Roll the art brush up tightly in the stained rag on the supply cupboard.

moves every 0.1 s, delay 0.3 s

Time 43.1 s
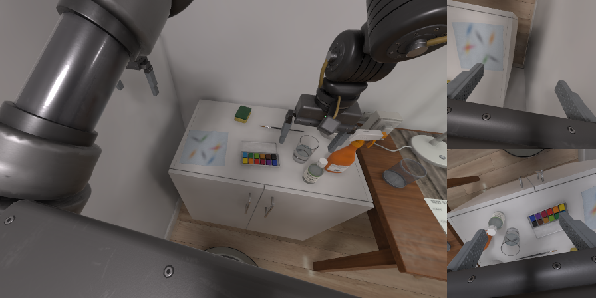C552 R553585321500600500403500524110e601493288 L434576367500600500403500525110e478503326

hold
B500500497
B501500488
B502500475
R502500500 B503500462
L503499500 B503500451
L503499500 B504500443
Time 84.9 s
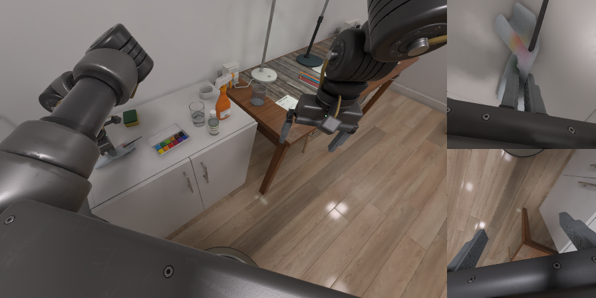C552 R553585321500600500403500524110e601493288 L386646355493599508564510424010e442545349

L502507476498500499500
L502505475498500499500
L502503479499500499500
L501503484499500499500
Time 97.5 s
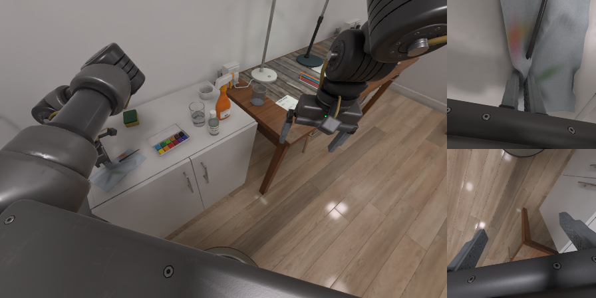C552 R553585321500600500403500524110e601493288 L382652346500600500564500423009e435552350

hold
hold
hold
hold
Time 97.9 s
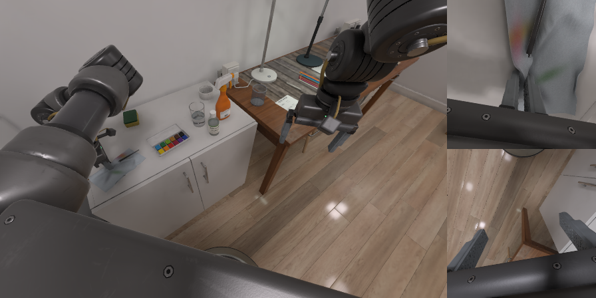C552 R553585321500600500403500524110e601493288 L381653346499600500564500423009e433553350

hold
hold
L500500500500500500515
hold
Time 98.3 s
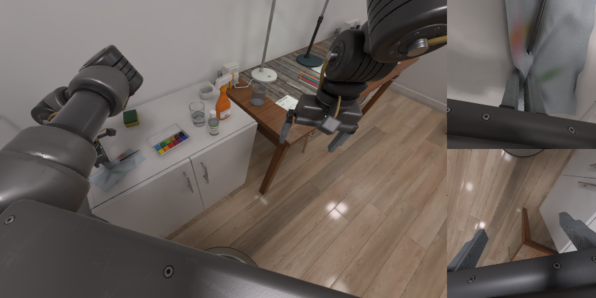C552 R553585321500600500403500524110e601493288 L381653346499600500564500423009e434553350

hold
hold
hold
L500500500
hold
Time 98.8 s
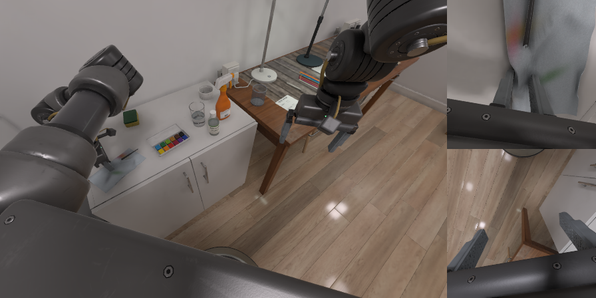C552 R553585321500600500403500524110e601493288 L381653346499600500564500423024e434553350

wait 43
L500497500
L500492500
Re499500500 L501486500e500486500
L502481501
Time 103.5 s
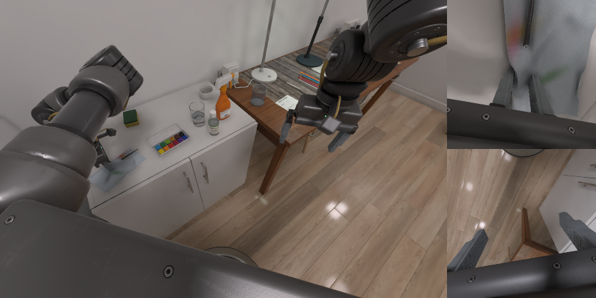C552 R553585321500600500403500524110e601493288 L381653346499600500564500423024e434553350

L503481503500498500512
L505487506500496500500
L509494510500493500500
L514498516500489500500
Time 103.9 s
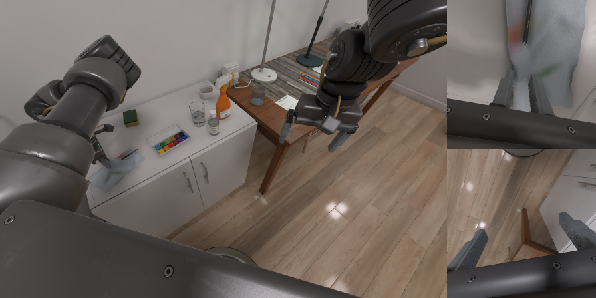C552 R553585321500600500403500524110e601492288 L381647347499600500564501423024e434548350

L515499518500488500500
L512499514500491500500
L507500508500495500500
L503500503
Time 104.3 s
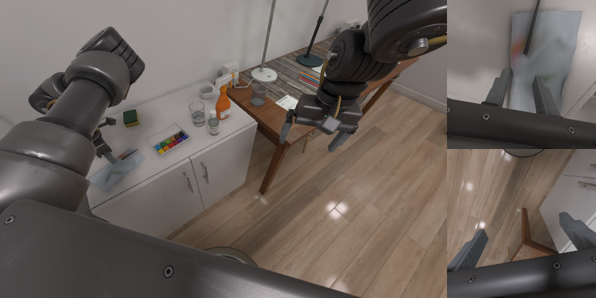C552 R553585321500600500403500524110e601492288 L386644352499600500573501432036e438545349

hold
hold
hold
L499505502500499499500
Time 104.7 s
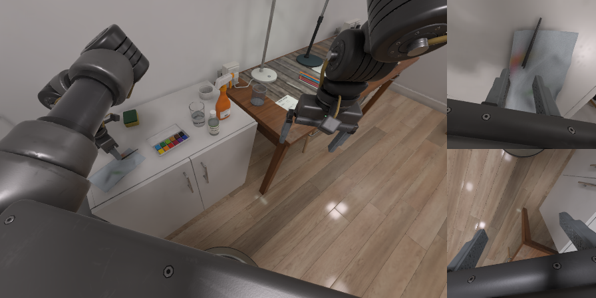C552 R553585321500600500403500524110e601492288 L388644355499600500577501437036e441544349

L497510505
L496516505500499499500
L497519504500499500500
L499517502
L500513501
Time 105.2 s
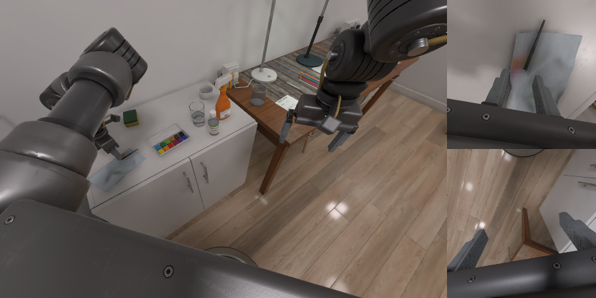C552 R553585321500600500403500524110e601492288 L387647356500600500578500438036e439545350

L501507500
hold
L500502500500499500494
hold
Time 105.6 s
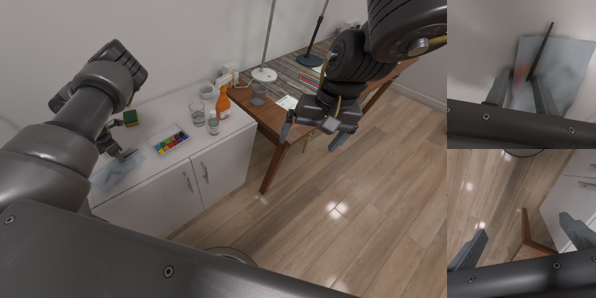C552 R553585321500600500403500524110e601492288 L387653357500600500579500438036e438550350

L500502500500500500500
L500502500500500500494
hold
L499502500500500500494
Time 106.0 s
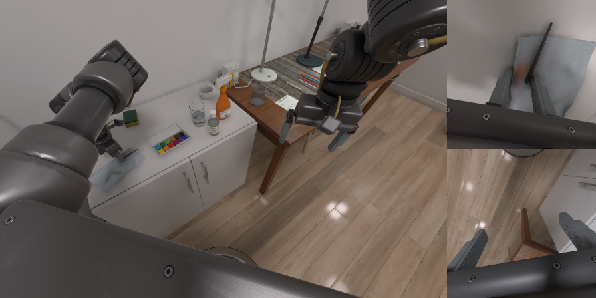C552 R553585321500600500403500524110e601492288 L387653357500600500579500439030e437551350

hold
L499502500500500500494
hold
L499502500501500500495
